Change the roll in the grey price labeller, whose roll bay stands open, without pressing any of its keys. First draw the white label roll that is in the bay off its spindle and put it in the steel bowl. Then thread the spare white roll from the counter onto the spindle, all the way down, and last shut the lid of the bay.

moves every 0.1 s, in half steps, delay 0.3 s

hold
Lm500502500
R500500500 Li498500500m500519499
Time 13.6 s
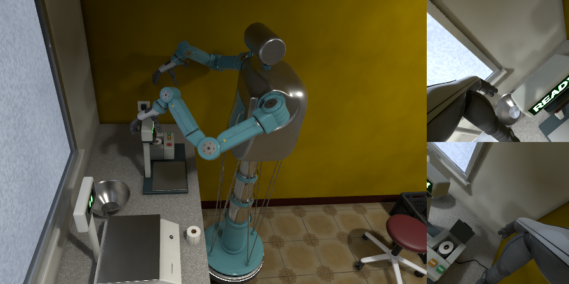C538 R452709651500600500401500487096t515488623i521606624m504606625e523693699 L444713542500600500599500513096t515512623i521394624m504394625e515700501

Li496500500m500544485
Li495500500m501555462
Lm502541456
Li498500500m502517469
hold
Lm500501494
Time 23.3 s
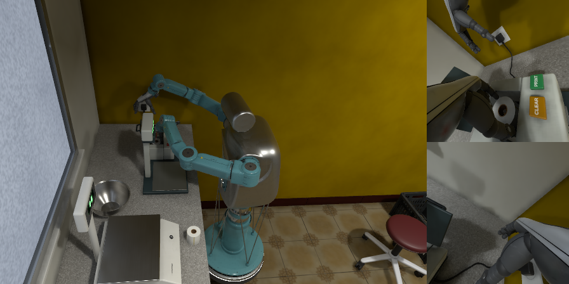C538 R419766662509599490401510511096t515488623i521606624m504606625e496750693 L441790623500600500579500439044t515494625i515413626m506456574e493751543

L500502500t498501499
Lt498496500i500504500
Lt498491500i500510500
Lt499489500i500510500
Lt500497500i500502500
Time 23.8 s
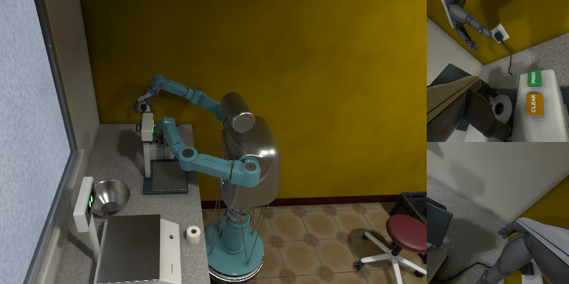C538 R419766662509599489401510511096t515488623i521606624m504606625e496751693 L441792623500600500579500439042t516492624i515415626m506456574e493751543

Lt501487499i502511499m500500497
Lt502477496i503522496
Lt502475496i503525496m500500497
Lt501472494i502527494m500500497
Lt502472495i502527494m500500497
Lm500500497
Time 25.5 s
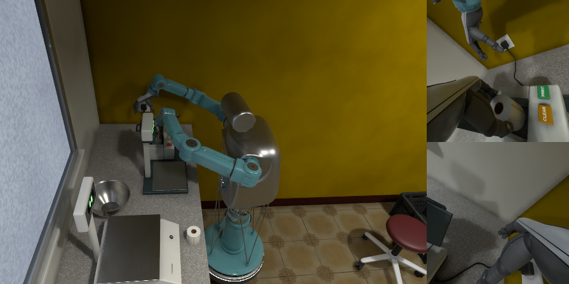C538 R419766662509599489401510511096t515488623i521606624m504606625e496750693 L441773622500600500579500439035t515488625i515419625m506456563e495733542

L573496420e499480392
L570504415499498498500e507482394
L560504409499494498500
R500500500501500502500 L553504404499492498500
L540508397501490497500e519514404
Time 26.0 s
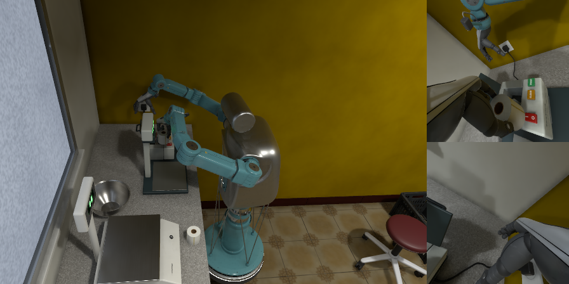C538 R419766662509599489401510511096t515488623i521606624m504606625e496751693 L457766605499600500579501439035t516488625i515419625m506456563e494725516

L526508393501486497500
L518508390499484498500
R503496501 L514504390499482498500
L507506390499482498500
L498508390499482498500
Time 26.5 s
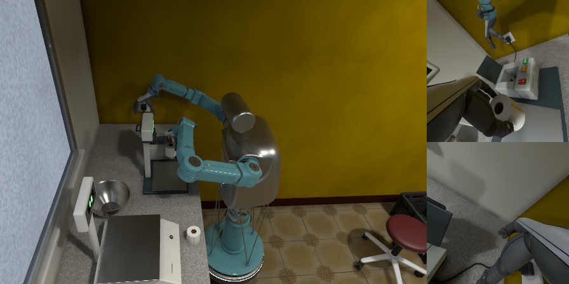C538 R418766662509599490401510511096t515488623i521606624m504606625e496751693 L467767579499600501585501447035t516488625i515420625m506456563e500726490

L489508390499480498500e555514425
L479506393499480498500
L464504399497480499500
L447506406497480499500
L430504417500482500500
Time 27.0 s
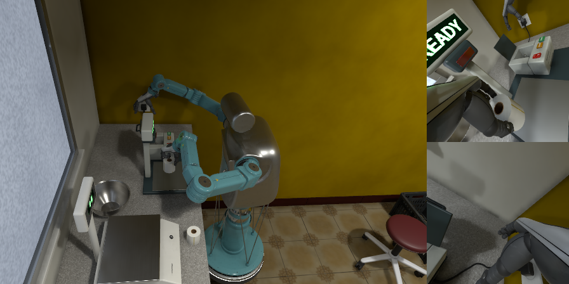C538 R419766662508599490401510511096t515488623i521606624m504606625e496750693 L466769547500600501593501463035t516488625i515420625m506456563e513731469

L419502430500482500500
L411500441498484501500e486500512
L404500452498486501500
L399500456498488501500
L397504460499488503500
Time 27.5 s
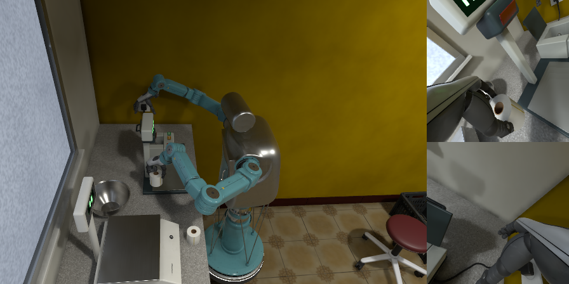C538 R419766662508599490401510511096t515488623i521606624m504606625e496750693 L450770528501600501598499478035t516488625i515420625m506456563e516735465

L397506465499490503500
L396508467499492503500
L398510471
L401510476499498503500
L416510484499498503500
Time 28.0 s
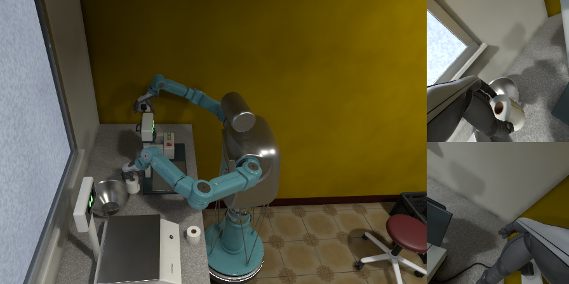C538 R419766662508599490401510511096t515488623i521606624m504606625e496750693 L421772516501600500599499489035t516488625i515420625m506456563e505737476

L441506491
L466504496
hold
hold
L498498501
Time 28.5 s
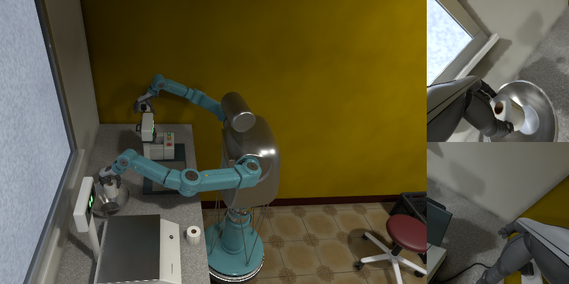C538 R419766662509599490401510511096t515488623i521606624m504606625e496750693 L402774511501600500600499490035t516488625i515420625m506456563e495739493

hold
hold
L498516501
L497536499
L495566498e498526492
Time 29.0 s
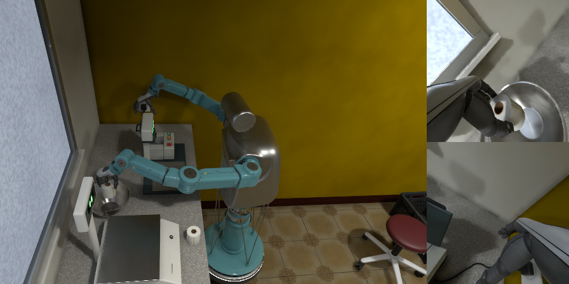C538 R419766662509599490401510511096t515488623i521606624m504606625e496750693 L402774511500600500600500490035t516488625i515420625m506456563e495739494

L492584498
L493582499
L495566498
L497548499
L496534500
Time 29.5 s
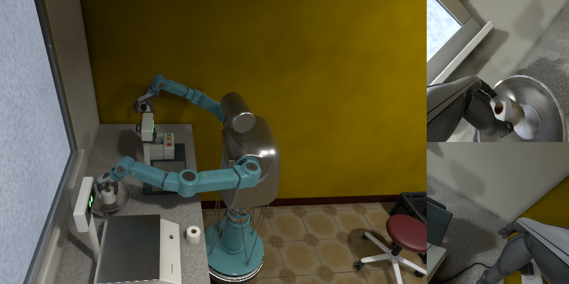C538 R419766662509599490401510511096t515488623i521606624m504606625e496751693 L400789511500600500600500490035t516488625i515420625m506456563e495747493

L496526502
L498522501
hold
L500504500
hold
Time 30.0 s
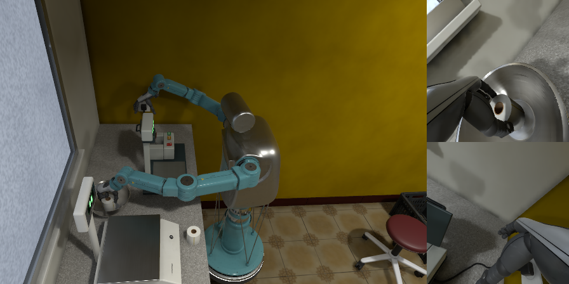C538 R419766662509599490401510511096t515488623i521606624m504606625e496751693 L399800511500600500600500490035t516488625i515420625m506456563e494752494

hold
Lt501479497i502520497m500499499
Lt500493500i500507500m500499500
Lt500501500i500499500m500501500
Lt500501500i500499500m500501501
Lt500501500i500499500
Lt500502500i500498500
Lt500505500i500495500m500500501
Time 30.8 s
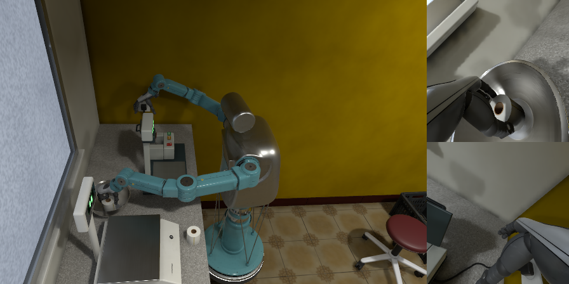C538 R419766662509599490401510511096t515488623i521606624m504606625e496751693 L399801511500600500600500490039t515490625i515417626m506456564e494752494

Lt500507500i500492500m500500506
Li500495500m500501507
Lt500503500m500500506
L500498500m500500505
L502482499
L504460498t500499500
L506432499m500500501
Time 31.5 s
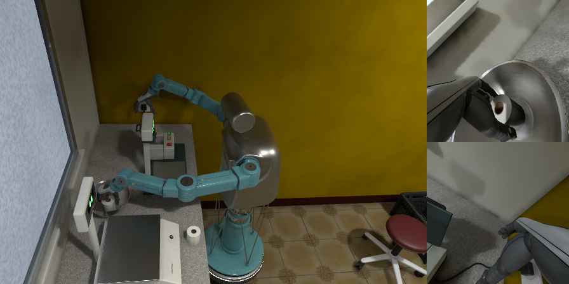C538 R419766662509599490401510511096t515488623i521606624m504606625e496751693 L399801511500600500600500490049t515497625i515410626m506457571e494752494

L515414499t500503500i500496500
L542420498e526452447
L571440496
L596470492
L609490491502502499500
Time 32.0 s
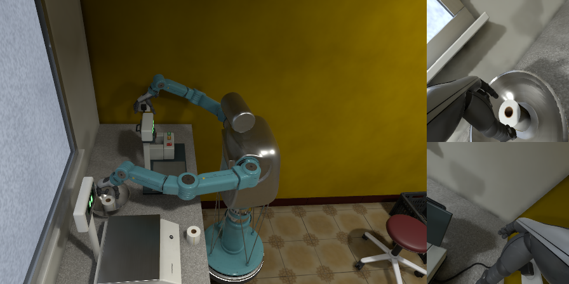C538 R419766662509599490401510511096t515488623i521606624m504606625e496751693 L402786511499600500600501490051t515499625i515408626m506457574e497743488

L613502487501508497500
L611504479501514497500e579500423
L609506471501518497500
L610506464501524497500
L607510458501528497500
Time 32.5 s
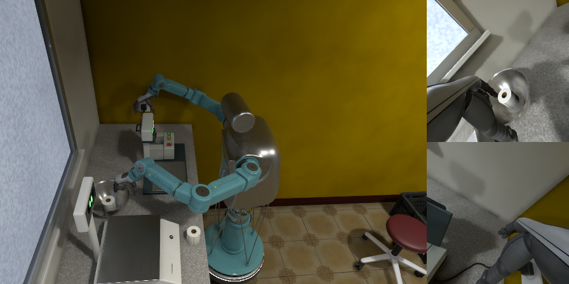C538 R419766662509599490401510511096t515488623i521606624m504606625e496751693 L428780508499600499599501487054t515500625i515406626m506457574e515741464

L602510454501532497500
L604508453501534497500
L604508453501534497500
L603508451501534497500
L602508452501534497500
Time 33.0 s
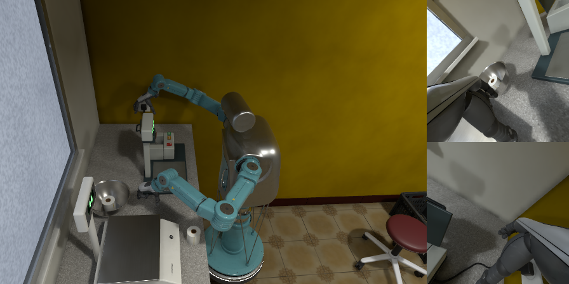C538 R419766662509599490401510511096t515488623i521606624m504606625e496750693 L458782496499600499592501461054t515500625i515406626m506457574e541745449

L602508452501534497500
L603508451501532497500
L602508452501532497500e596512505
L598510454501532497500e585514511
L583518460500528500500e573514513
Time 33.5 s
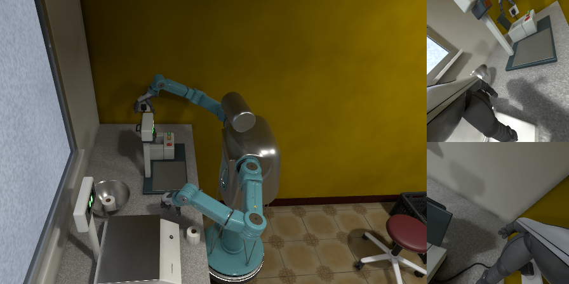C538 R419766662509599490401510511096t515488623i521606624m504606625e496750693 L482783484499600500578500438054t515500625i515406626m506457574e569748445

L566524467500522500500
L541534480501514497500
L519538490
L505524497
hold
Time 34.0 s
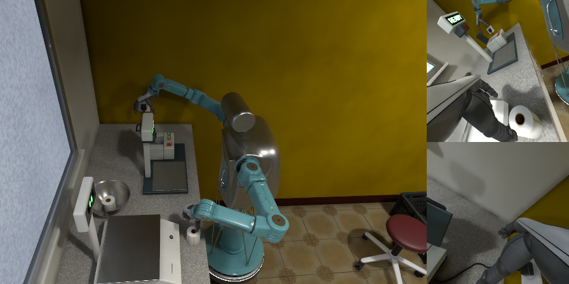C538 R419766662508599490401510511096t515488623i521606624m504606625e496750693 L504788474499600500562500421054t515500625i515406626m506457574e587751448

L502500499
hold
hold
hold
L497512504
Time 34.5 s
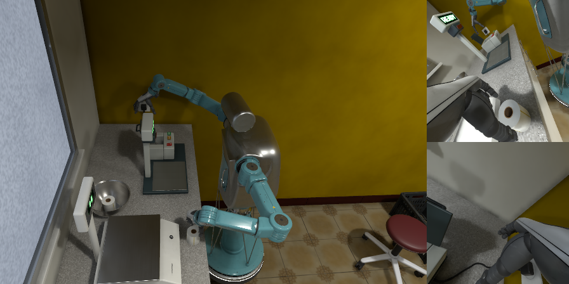C538 R419766662509599490401510511096t515488623i521606624m504606625e496751693 L505792473500600500561500420054t515500625i515406626m506457574e588751448

L497526506499502503500
L497534504
L500534500500500500500
L500530500
L501524502
L500514500
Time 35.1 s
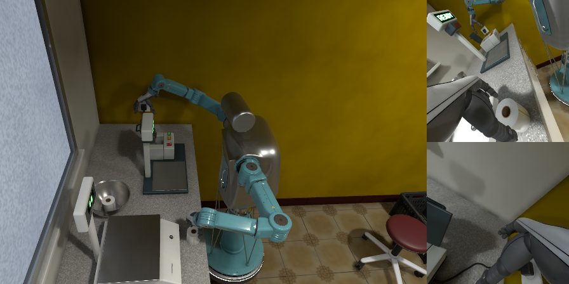C538 R419766662509599490401510511096t515488623i521606624m504606625e496751693 L505797474499600500560500420054t515500625i515406626m506457574e588751448

L502506499
hold
L500500500t500499500i500501500
Lt500493500i500507500
Lt500490500i500510500
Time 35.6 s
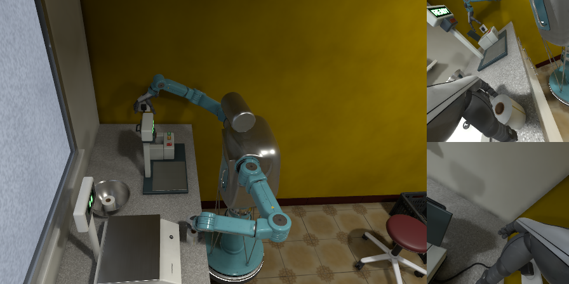C538 R419766662509599490401510511096t515488623i521606624m504606625e496751693 L505802474500600500560500420054t515500625i515406626m506457574e588750448

Lt500490500i500510500
Lt500491500i500510500
Lt500491500i500510500
Lt500498500i500503500
Lt501488499i502512499m500500498
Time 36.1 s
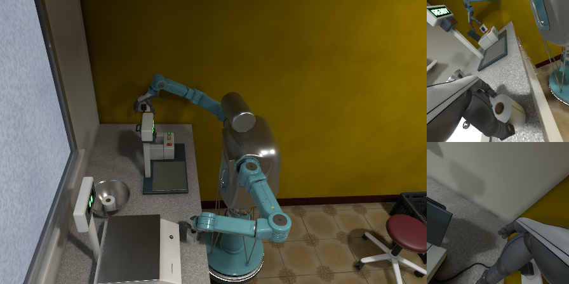C538 R419766662509599490401510511096t515488623i521606624m504606625e496751693 L505802474500600500560500420038t515490625i515417626m506457574e588750448

Lt502478497i503522496m500500497
Lt502475496i503525495m500500497
Lt501473495i502527494m500500497
Li502527494m500500497
Lt501473495m500500497
Lm500500497
hold
L500496500m500500497
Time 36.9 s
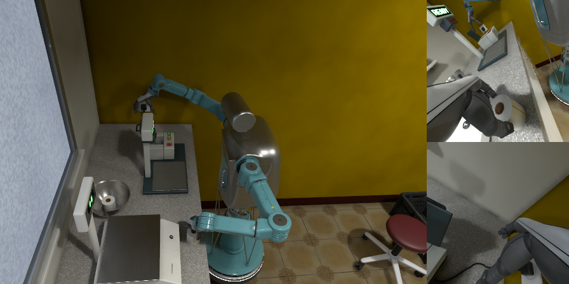C538 R419766662509599490401510511096t515488623i521606624m504606625e496751693 L505802474500600500560500420035t515488625i515420626m506457569e588750448

L500482500
L499462503
L493442517m500499498
L484430538500498500500
L474442566501496502500
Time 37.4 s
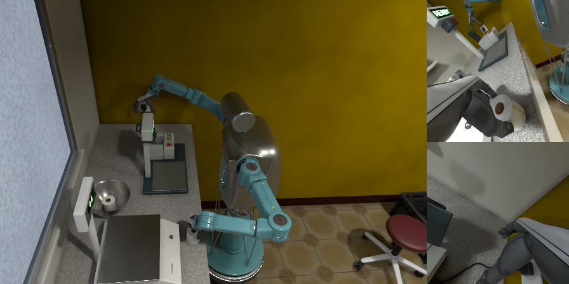C538 R419766662509599490401510511096t515488623i521606624m504606625e496751693 L505796474500600500560500420035t515488625i515420626m506457565e588750448

L466464589501494502500
L461478600503494501500
L460482603503494501500
L460484603503494501500
L460484603503494501500
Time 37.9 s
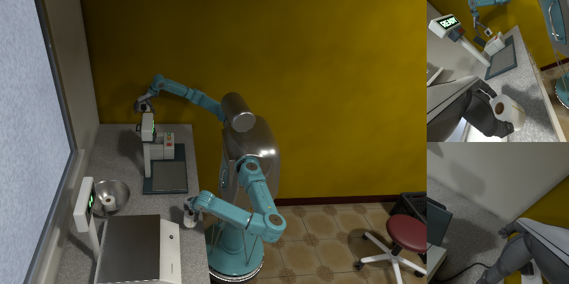C538 R419766662509599490401510511096t515488623i521606624m504606625e496751693 L498785492499600500563501423036t515488625i515420626m506456563e577749446

L459484601504494503500e397484503
L461484600502494504500e394480514
L462480602501494502500e386472525
R500500500 L463480604503494501500
L465480603503492501500
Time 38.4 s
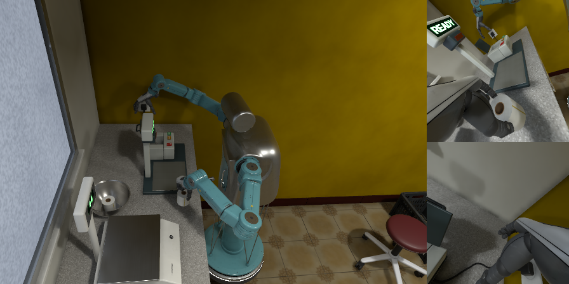C538 R419766662509599490401510511096t515488623i521606624m504606625e496751693 L488781519498600501567502426036t515488625i515420626m506456563e550745446

L466480602501492502500
L467476604501492502500
L467476604501494502500e405462581
L469476603500494500500e416462584
L469474603500492500500e423464594
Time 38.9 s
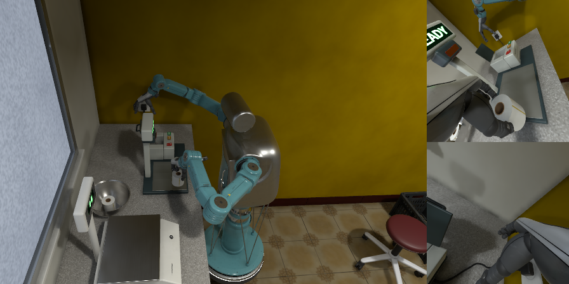C538 R419766662509599490401510511096t515488623i521606624m504606625e496751693 L478775550498600502572503431036t515488625i515420626m506456563e520738460

L470474605501492502500e434466597
L469476603501494502500e445470600
L466476602500494500500e454474600
L463478600500494500500e461480605
L455482599500494500500e470486600
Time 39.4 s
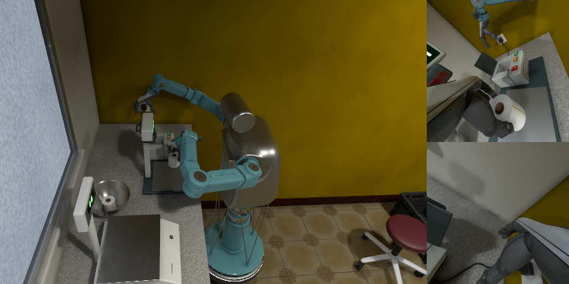C538 R419766662508599490401510511096t515488623i521606624m504606625e496751693 L471770575498600501576502435036t515488625i515420626m506456563e501728486

L447486596e476492604
L441490593e482500605
L436496589500498500500e488508604
L429500583e494514608
L427500580e504516609
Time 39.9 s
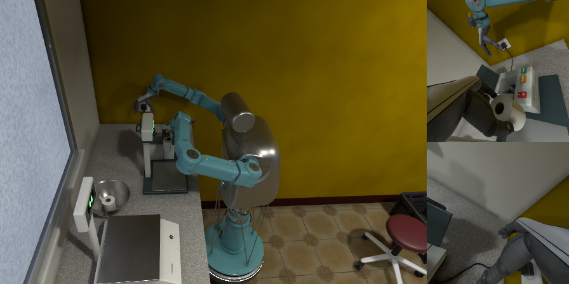C538 R419766662509599490401510511096t515488623i521606624m504606625e496751693 L458765604499600500578501438036t515488625i515420626m506456563e494725514

L438508567
L450512552501500502500
L466520530
L483526514
L492518502
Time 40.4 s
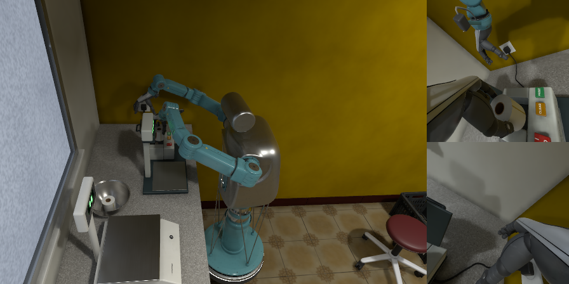C538 R418766662509599490401510511096t515488623i521606624m504606625e496751693 L444767621500600500579499439036t515488625i515420626m506456563e495730541

L495506498
hold
hold
L498512496
L496522497
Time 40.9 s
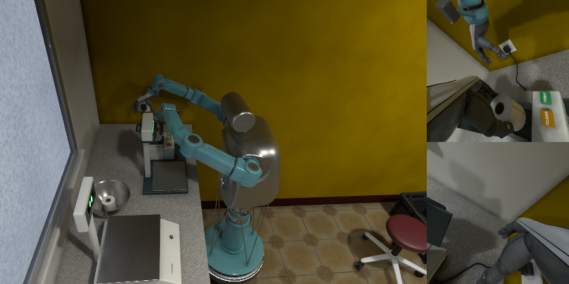C538 R419766662509599490401510511096t515488623i521606624m504606625e496751693 L442771623499600500579500439036t515488625i515420626m506456563e495732544

L496528497499500498500
L499526498
L500524500
L500524500
L500528500
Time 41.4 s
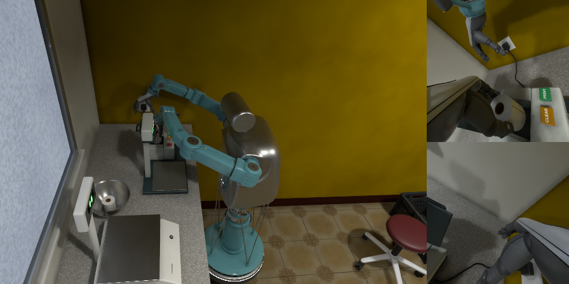C538 R419766662509599490401510511096t515488623i521606624m504606625e496751693 L441776622500600500579500439036t515488625i515420626m506456563e494735544

L499530498
L499536498
L500542500e497516495
L500538500e498512496
L500528500
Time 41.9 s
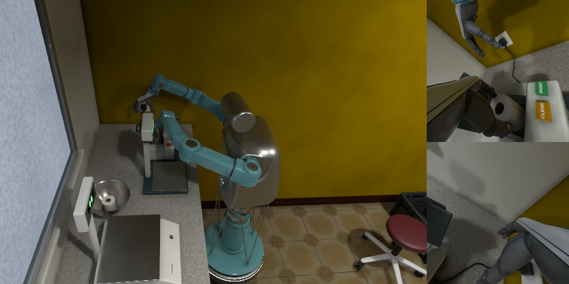C538 R419766662509599490401510511096t515488623i521606624m504606625e496751693 L441784622500600500579500439036t515488625i515420625m506456563e493739542

L500520500
L500516500
L500510500
hold
hold
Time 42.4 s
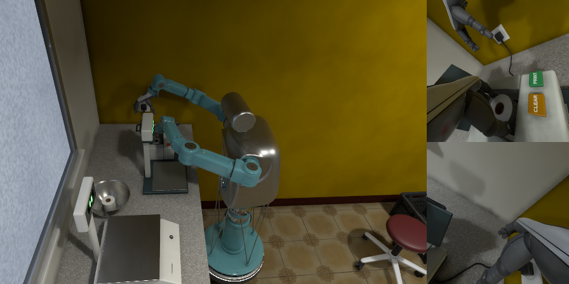C538 R419766662509599490401510511096t515488623i521606624m504606625e496751693 L441791622500600500579500439036t515488625i515420626m506456563e493742542

L500502500t501486498i501514498
Lt500501500i500501500
Li500499500
Lt500501500i500499500
Lt500502500i500498500
Lt500503500i500498500
Lt499505500i500495500m500501504
Li500496500m500501507
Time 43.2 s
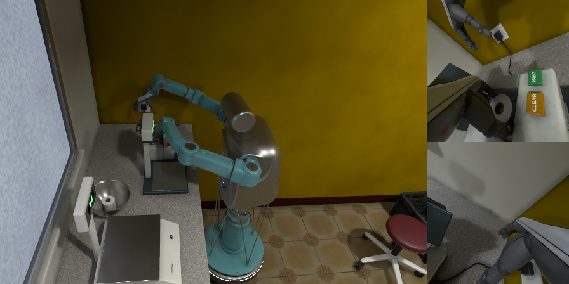C538 R419766662509599490401510511096t515488623i521606624m504606625e496751693 L441792622500600500579500439039t516491625i515417625m506456563e493743542

Li500498500m500501507
Lt499504499m500500506
L502490499t498504499m500500504
L502476499i501499500m500499503
L502458499t497505499
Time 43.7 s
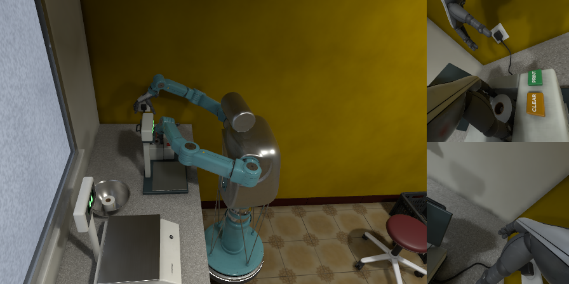C538 R419766662509599490401510511096t515488623i521606624m504606625e496751693 L441792622500600500579500439042t516492625i515414626m506457571e493743542

L502446499t499501500
L502434492501498502500
L507422483502492504500t500498501
L510422476503484505500e505444475
L507434476503474510500t501498500
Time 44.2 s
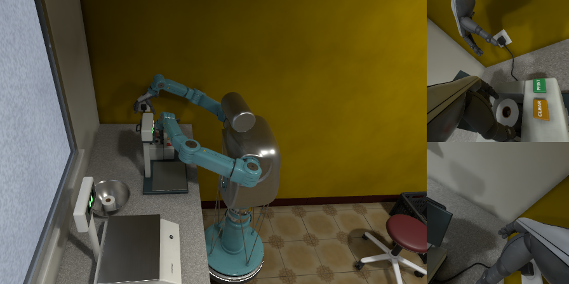C538 R419766662509599490401510511096t515488623i521606624m504606625e496751693 L441781622500600500579500439046t514496624i516413626m506456574e493737542

L503450476504468512500
L499460478505466513500i499500500
L499466478505466513500
L498468479504466512500
L491468480504464512500
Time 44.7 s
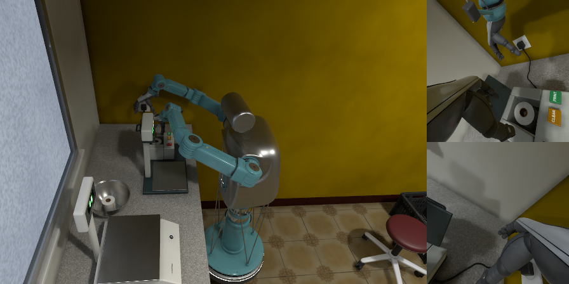C538 R419766662509599490401510511096t515488623i521606624m504606625e496751693 L442764615489599503592511462044t515493624i515413626m506456574e495725536

L485470481505464513500
L469474480503468514500
L444482480501474515500
L435502485501480511500e496526527
L445528491502488508500
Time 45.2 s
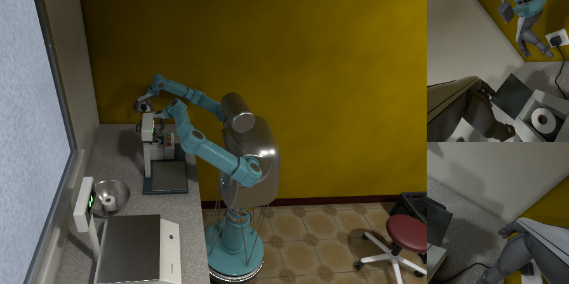C538 R419766662509599490401510511096t515488623i521606624m504606625e496751693 L438756610478597502597522490044t515493624i515413626m506456574e498719537

L471544497500496504500
L502548499500502500500e493514490
L530532502499508494500e497496477
L551508502500512487500e498486471
L563492503499516480500e499486469
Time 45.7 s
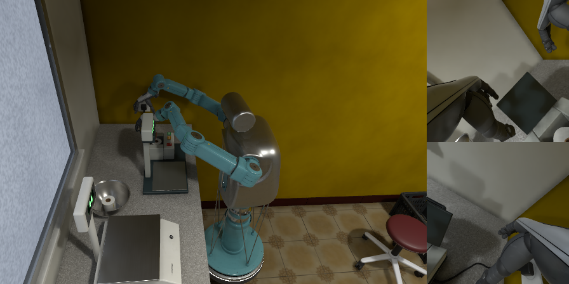C538 R419766662509599490401510511096t515488623i521606624m504606625e496750693 L428763608472596500596528499044t515493624i515413626m506456574e496726541

L564492502497520477500e500486470
L562500501496524475500i501501500e499490473
L560512502497524474500
L556526502495524473500
L550538500492526472500
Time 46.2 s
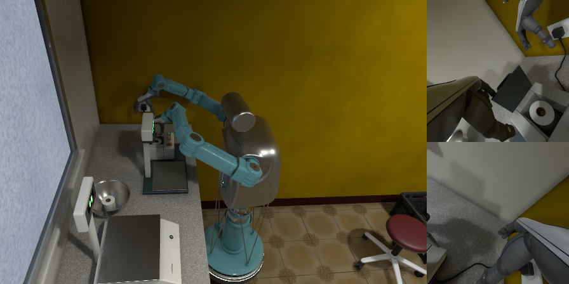C538 R419766662509599490401510511096t515488623i521606624m504606625e496751693 L445764608491600501598509481044t515493624i515413625m506456574e496722533

L538544500493524474500
L524548498492522477500
L513544500493518479500
L506538499493516483500
L500530500494512489500
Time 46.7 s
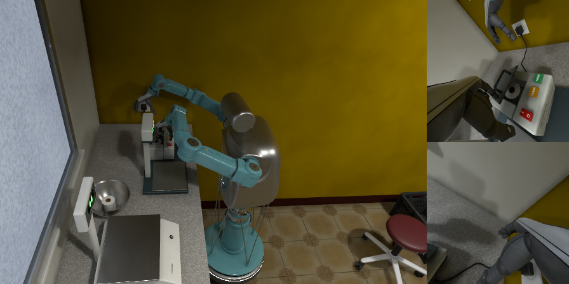C538 R419766662509599490401510511096t515488623i521606624m504606625e496751693 L456773608511599495592488462044t515493624i516413625m506456574e493728530

L499524498495510491500
L497514499
hold
L500504500499500498500
Li499499500
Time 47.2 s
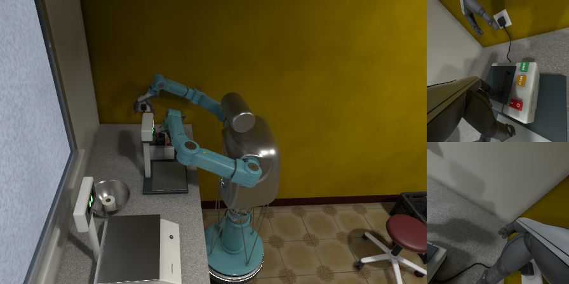C538 R419766662509599490401510511096t515488623i521606624m504606625e496751693 L457780607520597489586477454043t515493624i516414625m506456574e492733532

hold
L500494500
L500476500
L507448496502500504500t500505500i500494500e507468492
L518422491506500511500t499507500i500492500e511450474
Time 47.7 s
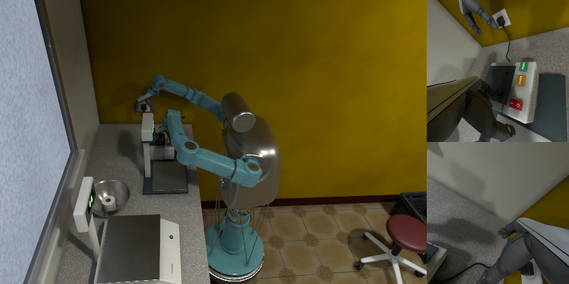C538 R419766662509599490401510511096t515488623i521606624m504606625e496751693 L457780607521597489585476454044t515493624i515414625m506456574e492733533

L530416484509500518500t500507500e518430454
L542428477512500523500e521434437
L542450477512500523500e518454436
L532468483509500518500e512474455
L518482491506500511500e507486476
